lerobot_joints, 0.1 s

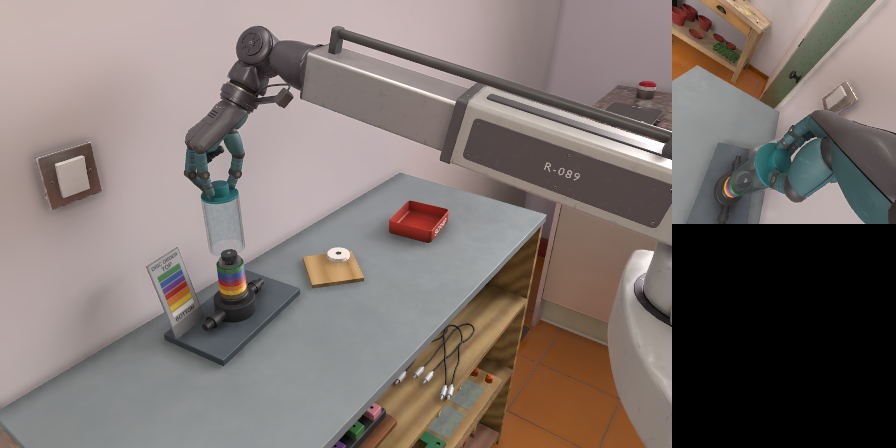R joints 11 101 222 33 -85 -64, 778 -33 1142, 0 -1 -100, 58 81 -1, 26, tips 15 26 122, 24 67 123, 6 67 123, -8 28 64, -17 31 57. Torso joints 713. Base. Camera 328 713 1535, 27 -83 -48, -95 -31 -1
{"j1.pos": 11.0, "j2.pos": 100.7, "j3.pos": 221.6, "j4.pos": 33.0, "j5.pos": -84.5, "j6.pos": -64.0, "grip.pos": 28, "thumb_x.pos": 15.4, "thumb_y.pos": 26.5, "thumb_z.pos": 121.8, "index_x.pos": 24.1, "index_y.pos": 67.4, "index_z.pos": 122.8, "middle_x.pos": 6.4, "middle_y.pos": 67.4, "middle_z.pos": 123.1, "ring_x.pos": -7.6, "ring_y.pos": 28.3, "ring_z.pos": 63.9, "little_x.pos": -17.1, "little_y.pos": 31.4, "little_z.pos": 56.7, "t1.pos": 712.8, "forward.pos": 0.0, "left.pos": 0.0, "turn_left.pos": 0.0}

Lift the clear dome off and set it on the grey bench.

{"j1.pos": 7.9, "j2.pos": 102.6, "j3.pos": 213.8, "j4.pos": 30.4, "j5.pos": -81.9, "j6.pos": -56.2, "grip.pos": 12, "thumb_x.pos": 16.6, "thumb_y.pos": 43.7, "thumb_z.pos": 116.8, "index_x.pos": 22.8, "index_y.pos": 58.9, "index_z.pos": 121.1, "middle_x.pos": 6.1, "middle_y.pos": 57.6, "middle_z.pos": 119.8, "ring_x.pos": -7.7, "ring_y.pos": 28.3, "ring_z.pos": 62.7, "little_x.pos": -16.1, "little_y.pos": 30.8, "little_z.pos": 58.1, "t1.pos": 712.8, "forward.pos": 0.1, "left.pos": 0.0, "turn_left.pos": 0.0}
